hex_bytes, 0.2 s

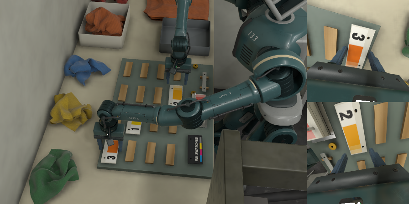R 125 1268 1339, 0 100 1, -100 0 8, 66. L -146 1297 990, -1 100 -1, -100 0 9, 66. Base. Camera 1334, 1 72 69, 100 -2 0

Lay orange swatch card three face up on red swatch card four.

80080080080080080066580080080080080080086E800800800
